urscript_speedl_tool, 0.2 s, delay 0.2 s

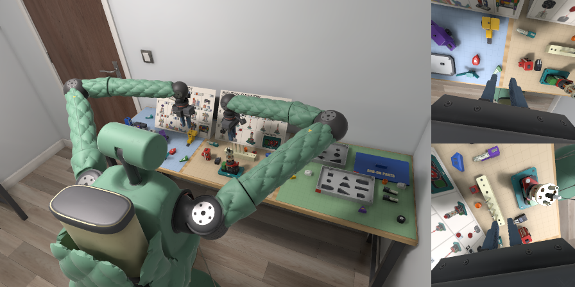R -3 901 1178, 0 100 0, -54 0 -84, 20. L -243 847 1245, 0 100 0, 86 0 -50, 27. Camera 1058, -6 62 78, 99 10 0

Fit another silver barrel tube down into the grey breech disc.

speedl(in_tool([-0.012, -0.028, 0.076, 0.01, -0.01, -0.10]), a=5) # right
rq_move(210) # right
speedl(in_tool([-0.001, -0.003, 0.000, 0.00, 0.00, 0.00]), a=5) # left
rq_move(192) # left
